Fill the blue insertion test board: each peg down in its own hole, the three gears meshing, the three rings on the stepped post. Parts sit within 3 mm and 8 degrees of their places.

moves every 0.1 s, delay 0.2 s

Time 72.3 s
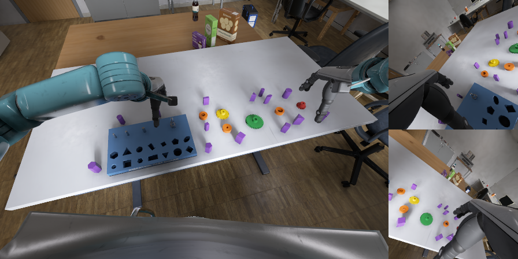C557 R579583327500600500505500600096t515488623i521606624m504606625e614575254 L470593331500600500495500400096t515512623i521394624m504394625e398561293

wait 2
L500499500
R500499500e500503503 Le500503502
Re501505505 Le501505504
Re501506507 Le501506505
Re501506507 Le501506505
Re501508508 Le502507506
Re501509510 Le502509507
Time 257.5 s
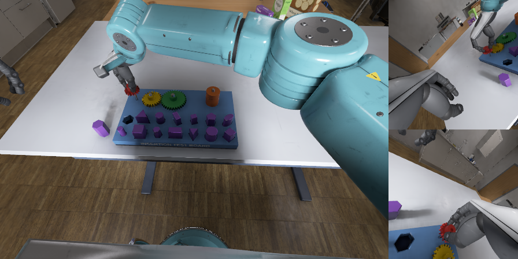C557 R449582342500600501432499574014t515532624i522562625m504562625e532531295 L392564316500600500484500401020t515471624i521436625m504435626e361530227

R501503500e501507501
R501503500e502506500
R500504500t502514496m501495498
R500506500
R500507500
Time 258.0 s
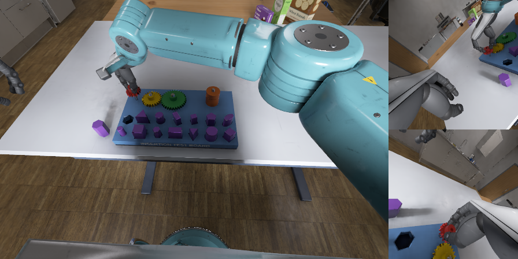C557 R450583342500600501432499574014t515532624i522562625m504562625e533533295 L392564316500600500484500401020t515471624i521436625m504435626e361530226

R500506500i499491497m500495498
R500505500
R500506500
R500506500
R500506500
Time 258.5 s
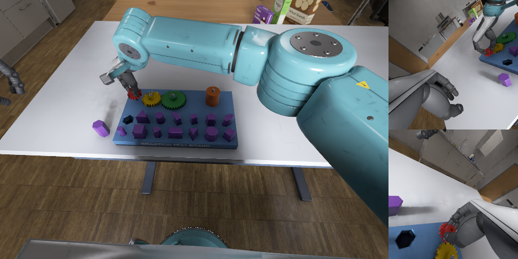C557 R450586343500600501432499574015t516532624i522562625m504562625e533535295 L392564316500600500484500401020t515471624i521436625m504435626e360530227

R500506500t500509497i499493498m500497499
R500506500i499494498
R500506500
R500506500i500493498
R500506500t500511497
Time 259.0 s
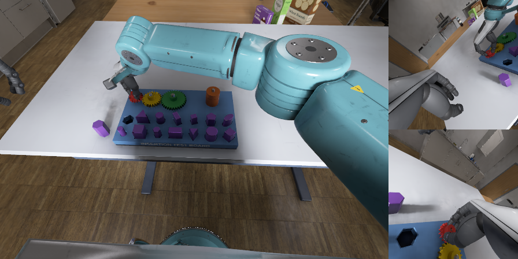C557 R450589342500600500432499574015t516532624i521562625m503562625e533537295 L392564316500600500484500401020t515471624i521436625m504435626e361530227

R500505500
R500503500t501512496i499491497m501495498
Rt501514496i499490497
Rt502516495i499489496m501494498
Rt502518494i499488496m500493498
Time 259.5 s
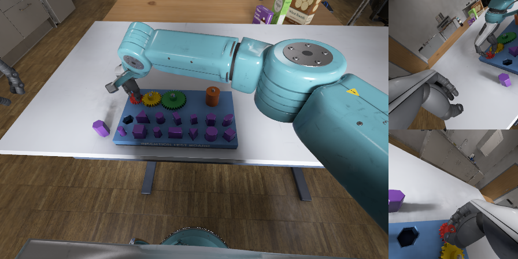C557 R450591343499600501432499574015t515532624i522561625m504562625e533538295 L392564316500600500484500401020t515471624i521436625m504435626e360530227

Rt502517495m500494498 Li500499500
Rt501508498i499495499m500497499 Lt500506501i500494500m500494500
R501502500t500499500i500501500m501501500 Lt500508501i500492500m500492500
R501501500i500501500m501502500 Lt500507500
Rt500498500i500502500m500502500
R500500500t500498500i500502500m500502500 L507500500500501500500
R500499500t500496500i500503500m500503500 L518500500500503500500
R501493500i500504500m500504500 L533500500500505500500
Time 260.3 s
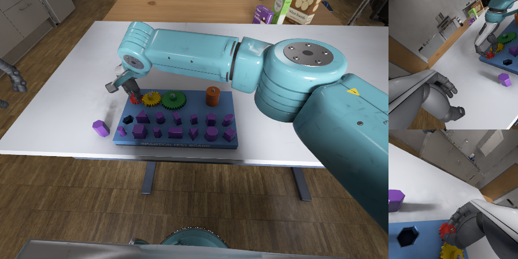C557 R450591343499600501432499574018t515530624i522563625m504564625e533538295 L392564316500600500484500401036t515478624i521428626m504428626e361530227

R503484499500501500500t500498500 L546500499500507500500
R510472498500502500500 L553504499500508500500
R519462498500503500500 L553510499500508500500
R530459497500505500500t500499500e532472507 L548520499500507500500
R538462496500507500500 L541532499500506500500
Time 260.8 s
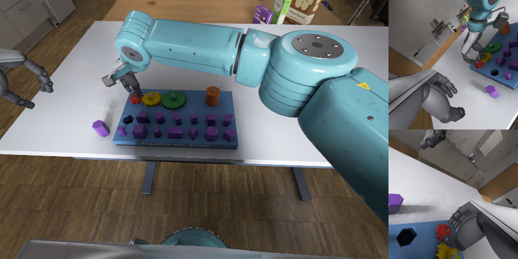C557 R451585342500600501433499575026t515527624i522568625m504568625e535534296 L410565316500600500474500403036t515479624i521428626m504427626e361531235

R545469494500508499500i499500500 L529538499500504500500
R550476494499509499500 L518538500500503499500
R553483494499510500500 L509531500
R554490494499510500500e549490495 L504521500
R555495494499510499500e548492492 L501511500
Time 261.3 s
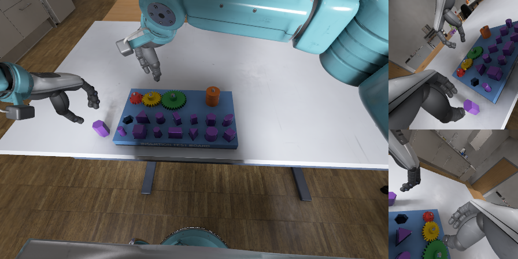C557 R469568340500600502442499581027t515526624i521568625m504568625e556523298 L428579315500600500466500406036t515479624i521428626m504427626e363535247

R556499494499510499500e547495489 L500504499
R557500494499510499500
R557500493499510500500 L500500500
R556501493499510500500
R555501494499510499500e542500478
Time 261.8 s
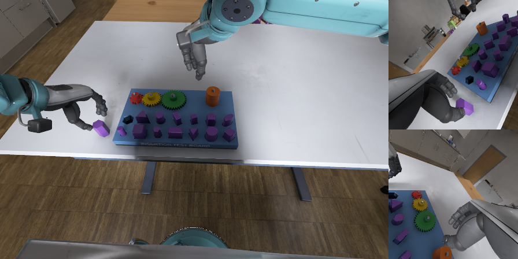C557 R500564336500600501459499591027t515526624i521568625m504568625e581520293 L430586315500600500465500406036t515479624i521428626m504427626e363536247

R550501495499509499500e536499478
R543500495499508499500
R532500496499506500500
R521500498500504500500
R511500499
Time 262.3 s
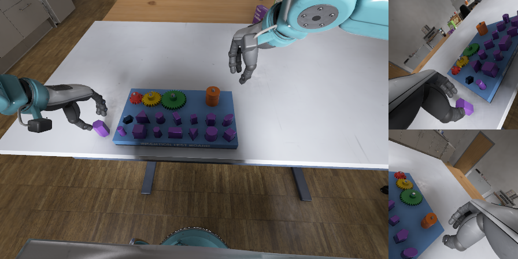C557 R527564333500600500475500597027t515526624i521568625m504568625e602521282 L429586315500600500465500406036t515479624i521428626m504427626e363536247

hold
R501500500
hold
hold
L499506499500501501500
L498512499500503501500t500497500i500503500m500503500
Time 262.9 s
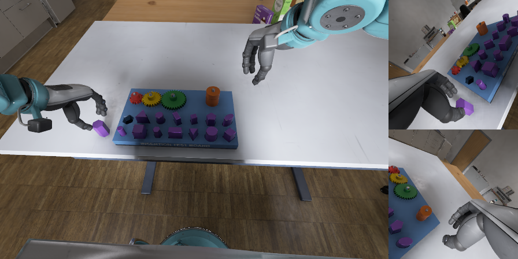C557 R533564332500600500478500598027t515526624i521568625m504568625e606521279 L429586315500600500465500406036t515479624i521428626m504427626e363536247

L498515499t500495500i500505500m500506500
L499514500t500495500i500505500
L500509500t500496500i500506500m500506500
L500504500t500496500i500505500
Li500502499m500501499
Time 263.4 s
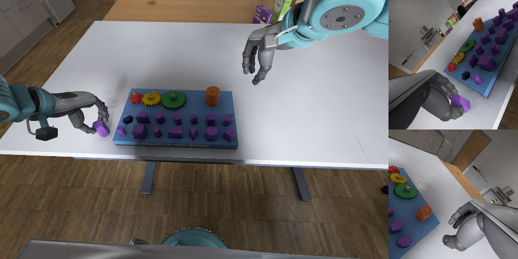C557 R533564332500600500478500598027t515526624i521568625m504568625e606521279 L429592315499600500463500407028t515475624i521432626m504432626e363537247

Lt501489497i500506498m500503498
Lt502482494i500510496m501505497
Lt502481494i500511497m501506498
Li499512497m500507498
L502494501m500507498
L504483502500501500500i499513496
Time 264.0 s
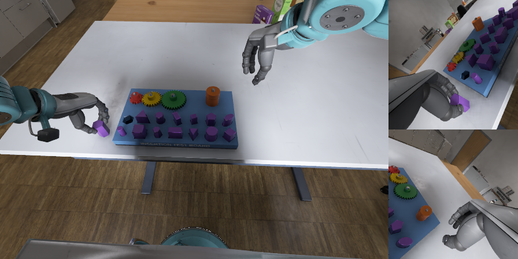C557 R533564332500600500478500598027t515526624i521568625m504568625e606521279 L429593315499600500463500407023t515472624i521434625m504434625e363537247

L512475506500504500500
L523474510500507500500
L531481514500510500500e511501534
L535493516500511500500
L530502514500510500500
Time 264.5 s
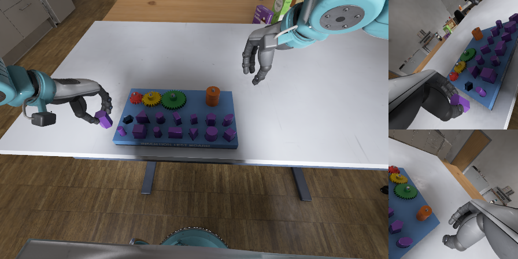C557 R533564332500600500478500598027t515526624i521568625m504568625e606521279 L434584317499600500458500409023t515473624i521435625m504434625e364537253

L520507509500507499500
L510506504
L503503501500501500500
hold
hold
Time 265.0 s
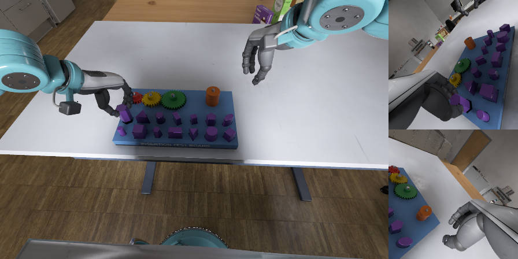C557 R533564332500600500478500598027t515526624i521568625m504568625e606521279 L447584323500600500445500416023t515473624i521435625m504434625e370539266

hold
L501501500501500500500
L501502500
L501503499
L500503500
L500504500
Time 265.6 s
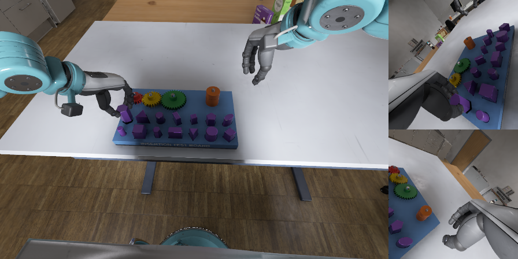C557 R533564332500600500478500598027t515526624i521568625m504568625e606521279 L447585323500600500445500417023t515473624i521435625m504434625e370540266

L500505500
L501506500
L500506500
L500506500
L500506500
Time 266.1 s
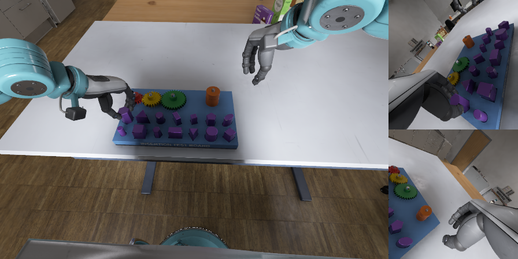C557 R533564332500600500478500598027t515526624i521568625m504568625e606521279 L447587323500600500445500417023t515473624i521435625m504434625e370540266

L500506500
L500506500
L500505500
hold
hold
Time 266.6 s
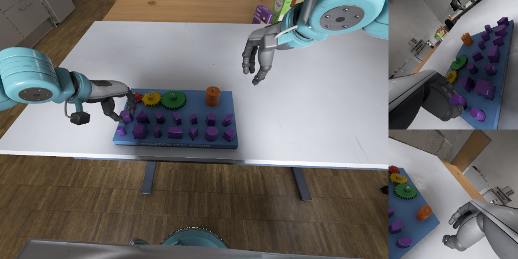C557 R533564332500600500478500598027t515526624i521568625m504568625e606521279 L447591323500600500445500416023t515473624i521435625m504435625e370542266

L500501500t501483495i500511497m500505498
L500500500t500492498i500505499m500502499
L500499500t500501500i500499500m500499500
hold
L500498500t500501500i500498500m500498500
L500496500t500502500i500498500m500498500
L500490500t500503500i500497500m500497500
L500482500t500502500m500498500
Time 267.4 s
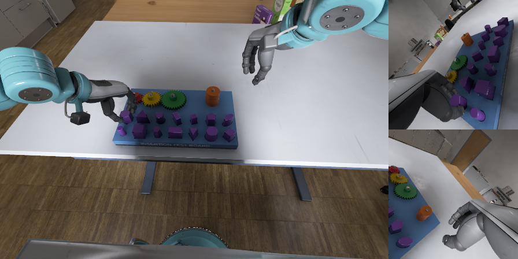C557 R533564332500600500478500598027t515526624i521568625m504568625e606521279 L447590323500600500445500416027t515475624i521433625m504433625e370542266

L500469500t500507500i500493500m500492500
L500458500t500512500i500488500m500487500
L500452500t500512500i500487500m500487500
L500453500e502482505
L500459500
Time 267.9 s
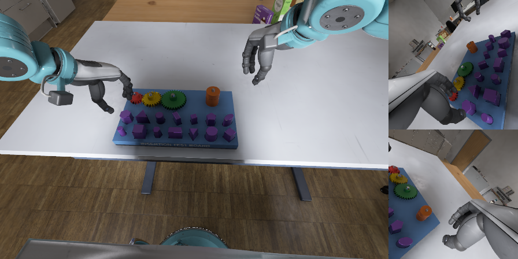C557 R533564332500600500478500598027t515526624i521568625m504568625e606521279 L447578323500600501445500416043t515482624i521425625m504424625e370538266

L500466500
L499476501
L500485500
L500493500
hold
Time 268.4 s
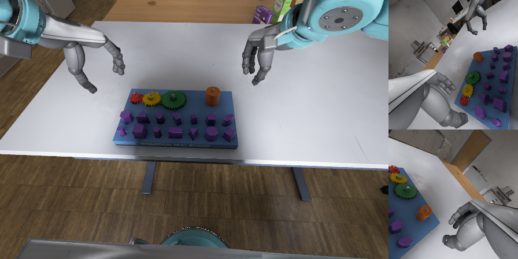C557 R533564332500600500478500598027t515526624i521568625m504568625e606521279 L447558323500600501445500417059t515490624i521416625m504416625e372531269

hold
hold
hold
hold
hold
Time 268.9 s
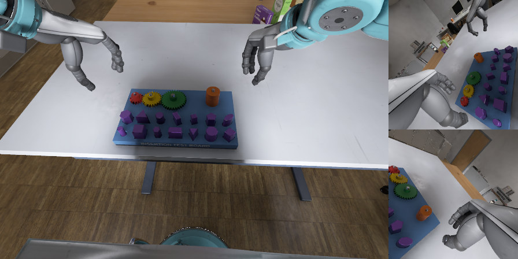C557 R533564332500600500478500598027t515526624i521568625m504568625e606521279 L447557323500600500445500417059t515490624i521416625m504416625e372530270

hold
hold
hold
hold
hold
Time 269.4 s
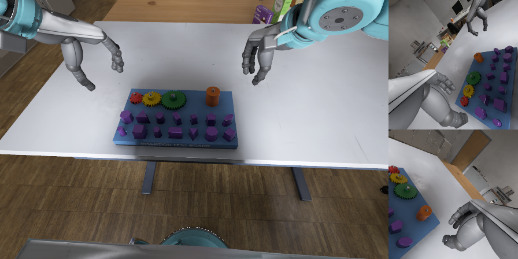C557 R533564332500600500478500598027t515526624i521568625m504568625e606521279 L447557323500600500445500417059t515490624i521416625m504416625e372530270

done
